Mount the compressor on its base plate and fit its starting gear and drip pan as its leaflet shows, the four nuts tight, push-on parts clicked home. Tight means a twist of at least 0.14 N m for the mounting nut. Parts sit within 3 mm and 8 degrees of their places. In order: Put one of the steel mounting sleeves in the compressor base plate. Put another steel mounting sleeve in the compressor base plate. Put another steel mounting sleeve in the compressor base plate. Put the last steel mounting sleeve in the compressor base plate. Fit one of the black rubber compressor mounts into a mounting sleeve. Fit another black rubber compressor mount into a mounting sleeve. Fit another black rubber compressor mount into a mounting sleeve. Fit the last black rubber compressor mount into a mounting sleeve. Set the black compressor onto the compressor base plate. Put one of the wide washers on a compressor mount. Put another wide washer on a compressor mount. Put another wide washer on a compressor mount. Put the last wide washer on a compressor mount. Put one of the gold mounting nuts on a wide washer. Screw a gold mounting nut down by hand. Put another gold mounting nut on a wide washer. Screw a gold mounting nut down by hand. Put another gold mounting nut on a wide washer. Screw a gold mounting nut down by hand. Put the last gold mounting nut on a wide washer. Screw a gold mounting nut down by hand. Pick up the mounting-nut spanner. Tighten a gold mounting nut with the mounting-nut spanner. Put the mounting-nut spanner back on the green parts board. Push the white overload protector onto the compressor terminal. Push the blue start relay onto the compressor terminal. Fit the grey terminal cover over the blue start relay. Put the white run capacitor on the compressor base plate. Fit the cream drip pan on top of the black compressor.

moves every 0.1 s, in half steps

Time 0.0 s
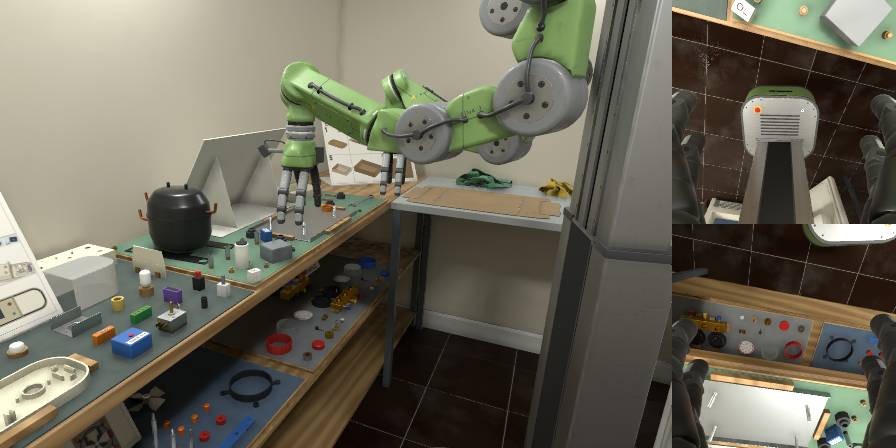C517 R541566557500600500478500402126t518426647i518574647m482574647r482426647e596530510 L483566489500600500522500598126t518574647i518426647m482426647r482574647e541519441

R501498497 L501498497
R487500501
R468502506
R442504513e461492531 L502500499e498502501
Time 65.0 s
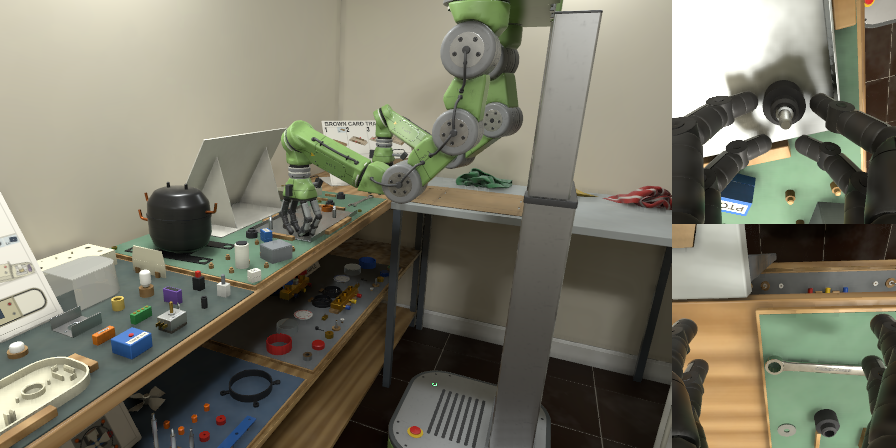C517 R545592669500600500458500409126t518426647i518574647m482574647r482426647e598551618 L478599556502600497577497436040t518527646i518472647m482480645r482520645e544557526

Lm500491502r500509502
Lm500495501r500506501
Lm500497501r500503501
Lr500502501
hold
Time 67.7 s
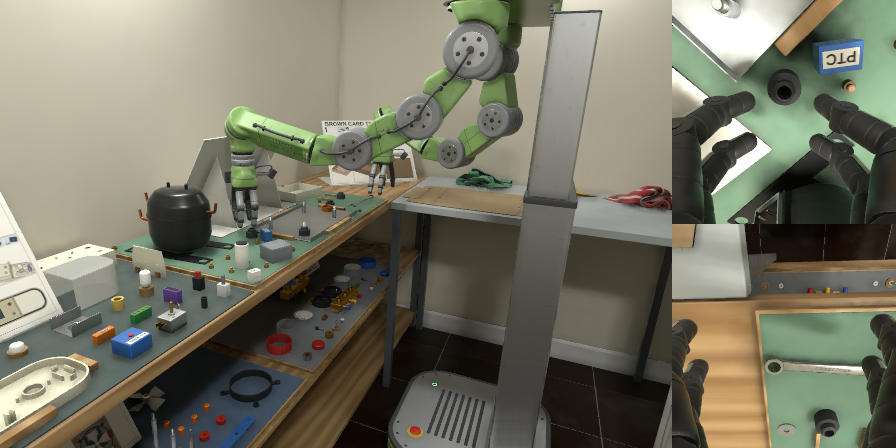C517 R545592669500600500458500409126t518426647i518574647m482574647r482426647e598551618 L440591553500600500535500406043t518530647i518470647m482470646r482530647e514538530

hold
hold
L502518499e496514502
L502536499
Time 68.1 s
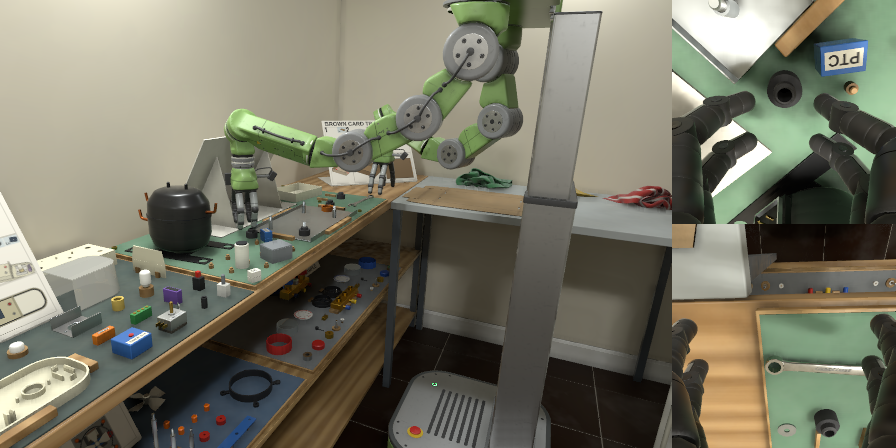C517 R545592669500600500458500409126t518426647i518574647m482574647r482426647e598552618 L440594553500600500535500406043t518530647i518470647m482470646r482530647e514539530

L502544499
L500534500
L503522501
L502506499
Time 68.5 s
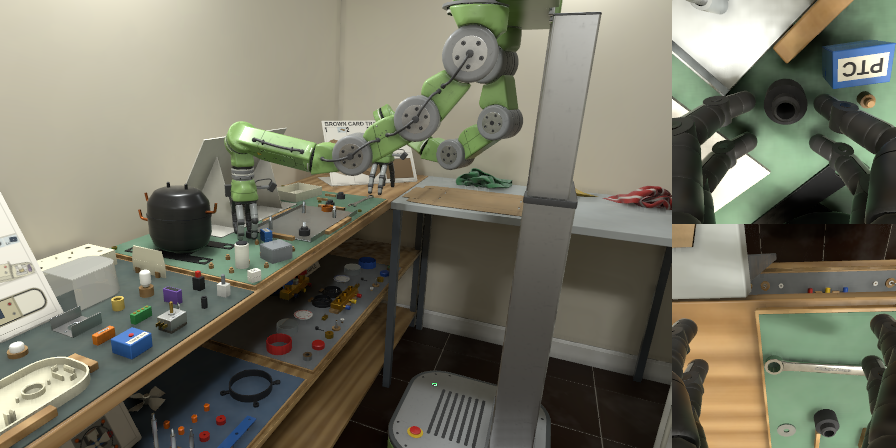C517 R545592669500600500458500409126t518426647i518574647m482574647r482426647e598552618 L440600553500600500535500406043t518530647i518470647m482470646r482530647e514541530

hold
hold
Lt500497500i500503500m500503500r500497500
Lt500492500i500509500m500508500r500491500
Lt500488500i500512500m500512500r500488500
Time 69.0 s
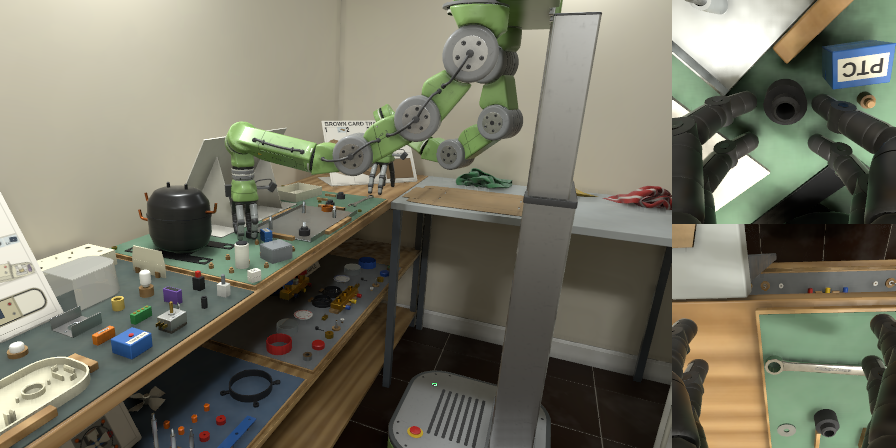C517 R545592669500600500458500409126t518426647i518574647m482574647r482426647e598552618 L440600553500600500535500406038t518527647i518473647m482473647r482527647e514541530

Lt500499500i500503500m500502500r500498500
Lt500496499i500508498m500507498r500493498
Lt500493497i500512495m500510496r500490496
Lt500490497i500514495m500512496r500488496
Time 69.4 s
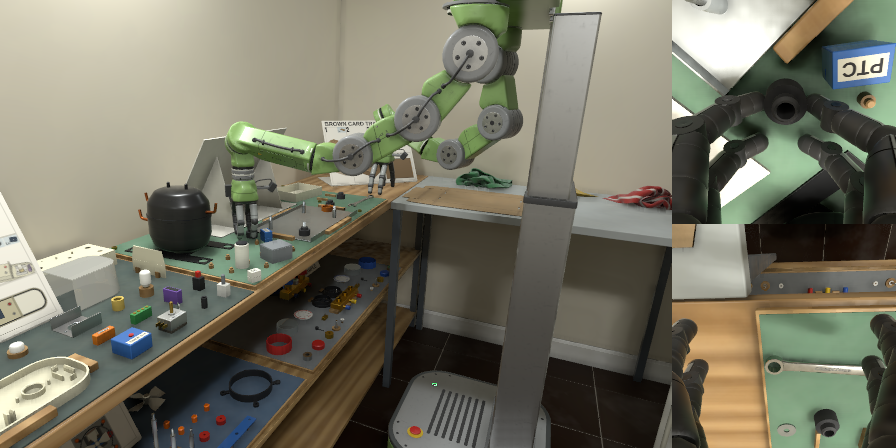C517 R545592669500600500458500409126t518426647i518574647m482574647r482426647e598552618 L440600553500600500535500406027t518522646i518479646m482482645r482517645e514541530

Lt500489497i500513496m500509497r500490497
Lm500505499
Li500513496
Lr500499500
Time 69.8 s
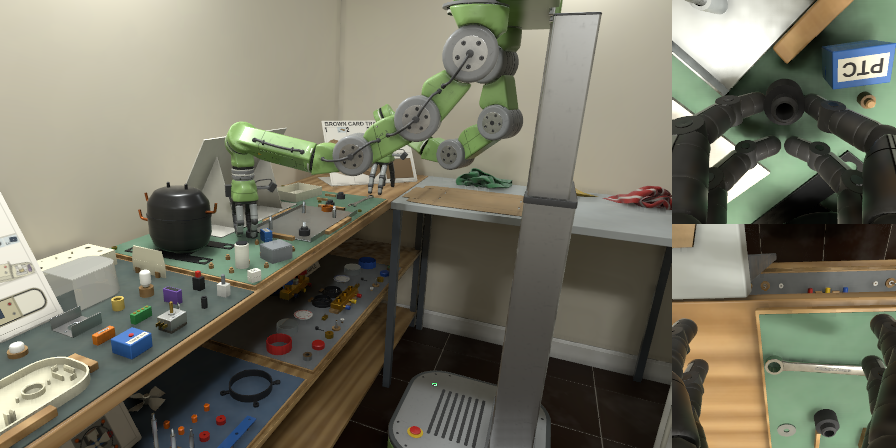C517 R545592669500600500458500409126t518426647i518574647m482574647r482426647e598552618 L440600553500600500535500406025t518520646i518479646m482491642r482508642e514541530

hold
hold
L505476502500494500500
L510452507500480500500
L522440519498448501500
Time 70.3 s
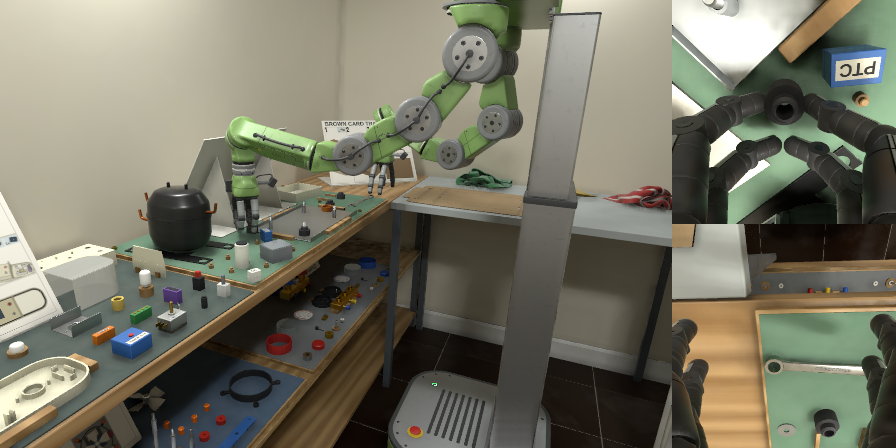C517 R545592669500600500458500409126t518426647i518574647m482574647r482426647e598552618 L441596554500600500541501409025t518520646i518480646m482491642r482508642e515541531

L537442534500416500500
L549454550500398500500
L555470559500396500500
L549492541499414498500
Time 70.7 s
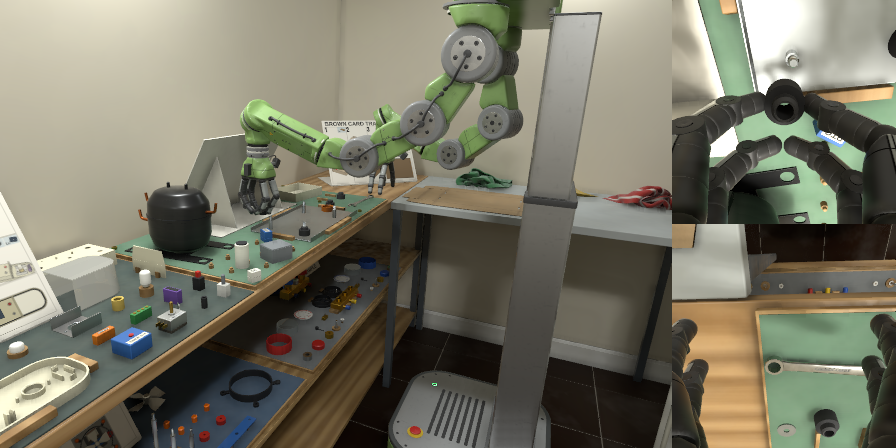C517 R545592669500600500458500409126t518426647i518574647m482574647r482426647e598552618 L450586563499600500589501454025t518520646i518480646m482491642r482508642e520543535

L539506518501436497500
L522508501502464499500
hold
hold
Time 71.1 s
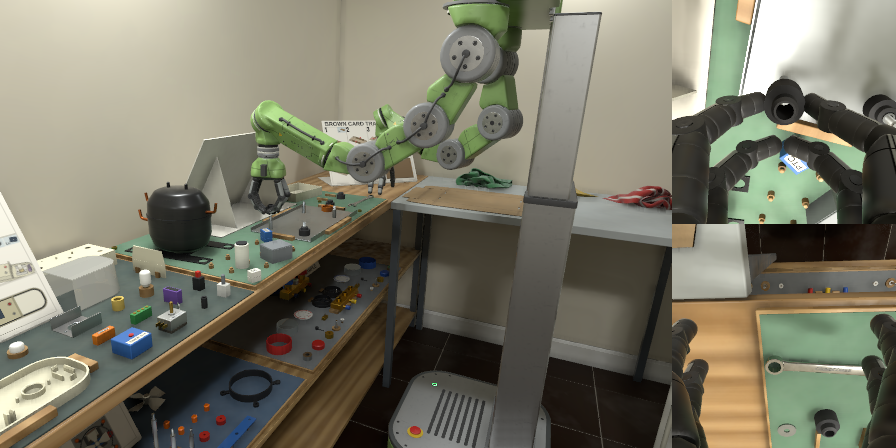C517 R545592669500600500458500409126t518426647i518574647m482574647r482426647e598552618 L455587566499600500599501483025t518520646i518480646m482491642r482508642e523546535

hold
L503508501499500498500
L503516501
L503520501
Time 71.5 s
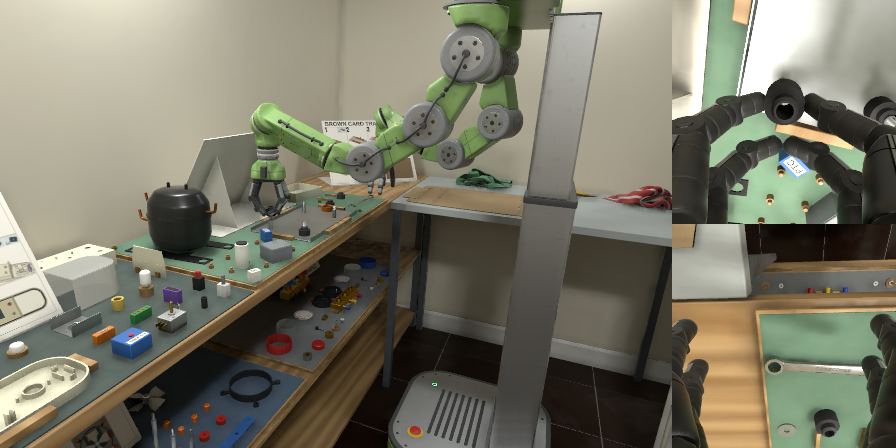C517 R545592669500600500458500409126t518426647i518574647m482574647r482426647e598552618 L455589566500600500599500483025t518520646i518480646m482491642r482508642e523547535

L500518500
L504514498
L505506498
L504502498
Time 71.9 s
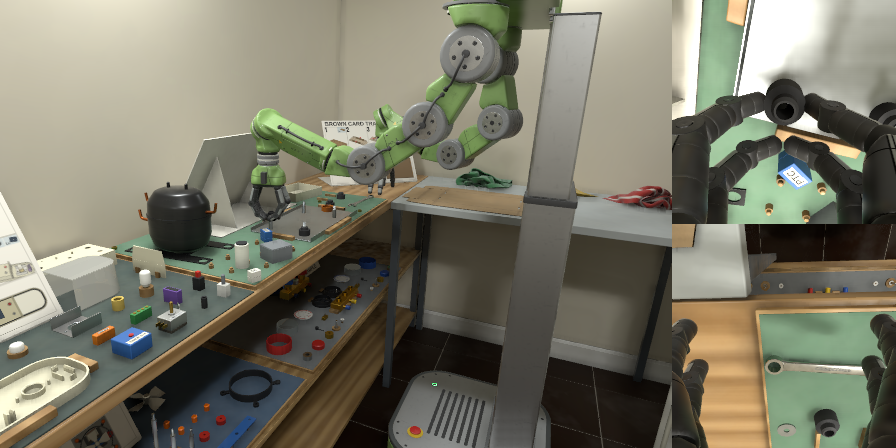C517 R545592669500600500458500409126t518426647i518574647m482574647r482426647e598552618 L455593566500600500599500483025t518520646i518480646m482491642r482508642e524548535

L501500502
L498500501
L496500500
L498500496
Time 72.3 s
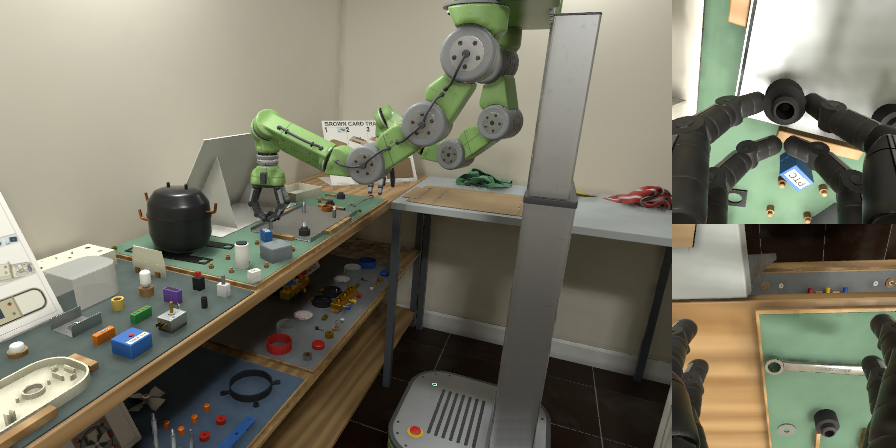C517 R545592669500600500458500409126t518426647i518574647m482574647r482426647e598552618 L454593566500600500599500483026t518521647i518479646m482491642r482508642e523547535

L503500492
L506500493
L508500499
L506500504
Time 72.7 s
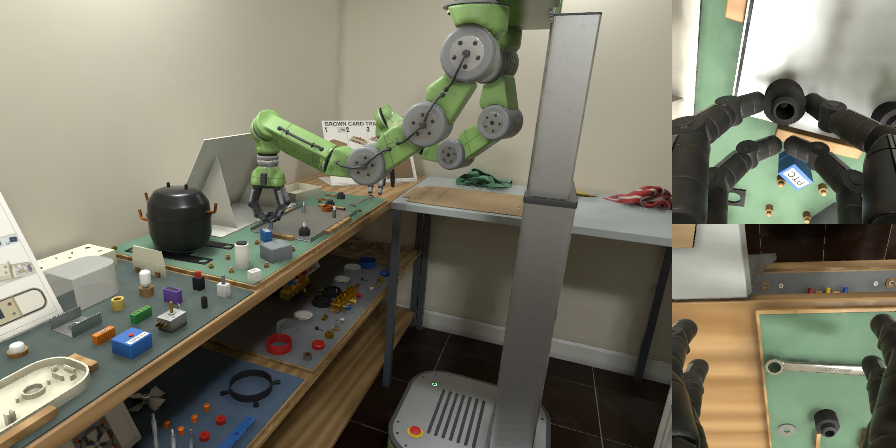C517 R545592669500600500458500409126t518426647i518574647m482574647r482426647e598552618 L455593566500600500599500483026t518521647i518479646m482491642r482508642e524548535

L502500505
L499500503
L497500499
hold
